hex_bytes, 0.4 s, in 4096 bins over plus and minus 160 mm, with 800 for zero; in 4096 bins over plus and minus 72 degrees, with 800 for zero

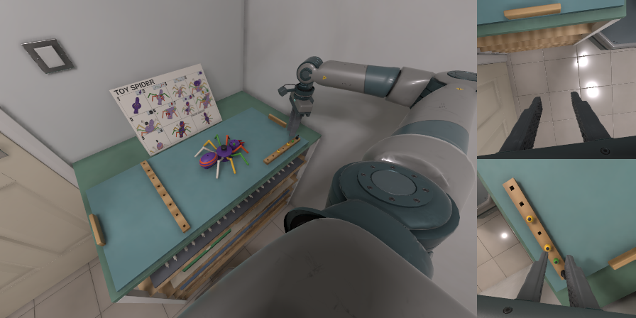R 238 490 593, 0 100 0, -4 0 100, 30. L -570 460 48, 1 100 0, 67 0 -74, 50. Base. Head -39 49. Camera 1388, 0 76 65, 100 0 0

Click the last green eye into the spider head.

74D8128E78037FC790C4E8047FE8008008008009B6800800800800800
